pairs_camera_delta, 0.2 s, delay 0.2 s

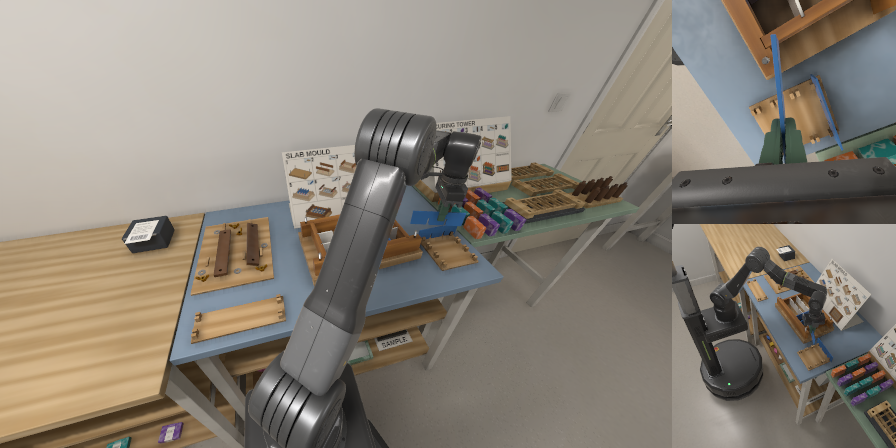R 335 -24 787, 0 78 63, 8 -63 78, 3. Base. Camera 1490, 0 -78 -62

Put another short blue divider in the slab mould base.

position x=-110 y=-8 z=-1 rotation rx=-0.1 ry=+20.3 rz=+16.5 grip=-3 | base forward=+0 left=+0 turn_left=+0.0
